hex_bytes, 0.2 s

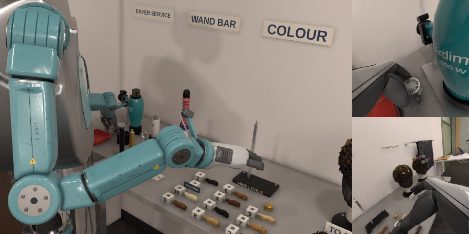R 170 410 782, 27 55 79, 95 -4 -30, 96, tips 15 -12 123, 21 106 124, 4 106 125. L -258 665 1514, 28 93 24, 66 0 -75, 39, tips 15 -19 124, 21 -72 125, 3 -72 125. Base. Camera 1447, 2 36 93, 100 -5 0

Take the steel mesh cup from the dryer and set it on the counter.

8008008008008008000008008008008008008008008008007EE7F781D800800800C12800800800800800800800800800800800800
